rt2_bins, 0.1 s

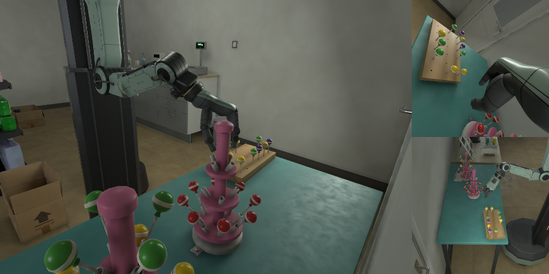R 491 200 156, 35 -3 -94, 31 95 9, 27, tips 20 24 148, 20 88 150, 8 52 89, -13 48 79. Base. Camera 993 -219 418, -77 54 -35, 57 82 3

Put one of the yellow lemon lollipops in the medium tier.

0 124 146 123 125 132 125 195 128 128 128 128 128 128 128 128 128 128 128 128 128 128 128
